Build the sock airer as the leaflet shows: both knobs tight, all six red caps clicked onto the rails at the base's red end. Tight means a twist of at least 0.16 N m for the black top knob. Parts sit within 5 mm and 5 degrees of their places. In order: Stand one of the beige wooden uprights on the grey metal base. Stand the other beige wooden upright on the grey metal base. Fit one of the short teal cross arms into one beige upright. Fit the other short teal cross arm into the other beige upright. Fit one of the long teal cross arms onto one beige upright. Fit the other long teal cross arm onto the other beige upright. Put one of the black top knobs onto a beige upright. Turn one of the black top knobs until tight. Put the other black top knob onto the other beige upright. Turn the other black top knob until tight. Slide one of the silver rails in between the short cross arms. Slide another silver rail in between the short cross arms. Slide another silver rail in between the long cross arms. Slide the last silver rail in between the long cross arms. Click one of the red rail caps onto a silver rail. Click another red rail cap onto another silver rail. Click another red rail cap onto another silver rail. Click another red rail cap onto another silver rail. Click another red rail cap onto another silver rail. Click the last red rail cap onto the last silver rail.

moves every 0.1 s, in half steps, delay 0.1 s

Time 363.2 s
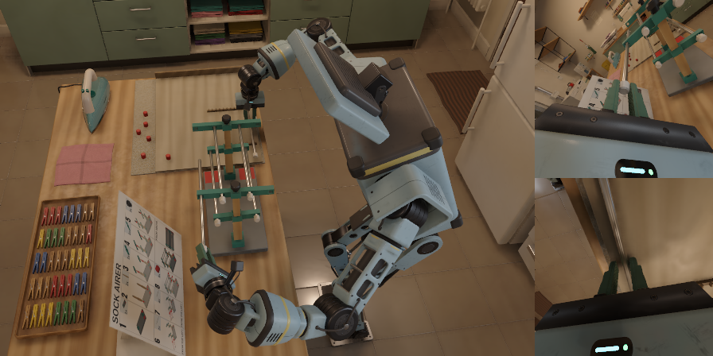C549 R488845623500600500401500486022e554763653 L461779431465515593557582508017e548803393

L481500608498504499500
L483498598
L485498579500504500500
L488498559
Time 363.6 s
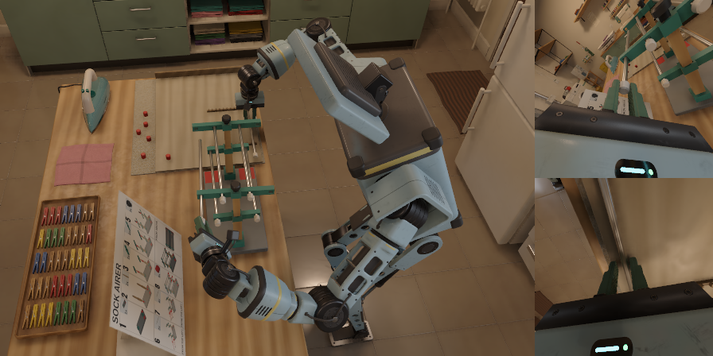C549 R488845623500600500401500486022e553763653 L458779453467516593557582506017e544807400

L490500535
L492500516
hold
hold
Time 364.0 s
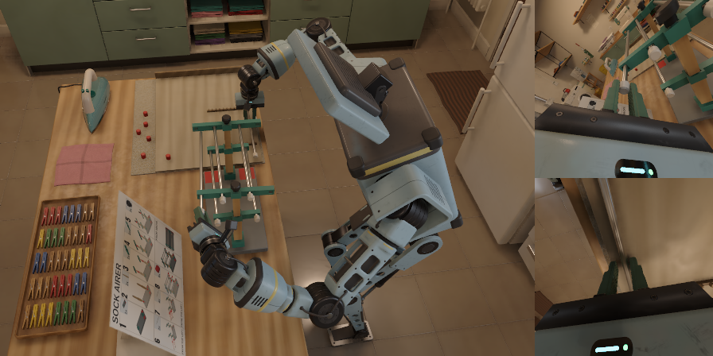C549 R488845623500600500401500486022e553763653 L457778458468516593557582506017e541808403

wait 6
L491502505
L490502507
hold
L494502504
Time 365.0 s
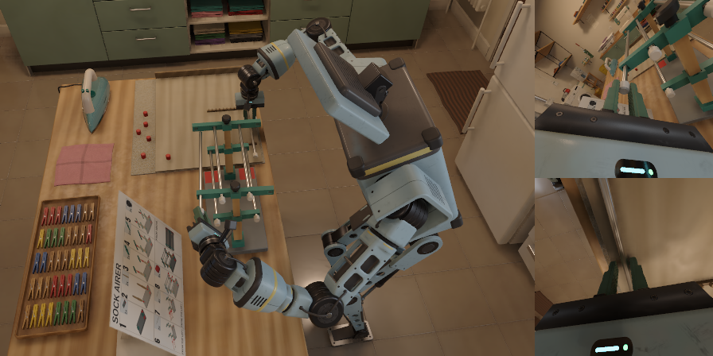C549 R488845623500600500401500486022e553763653 L457779459468516594557582506017e541808403

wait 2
L496502505500498500500
L496502509500496500500
L495502511500494500500
L497502512
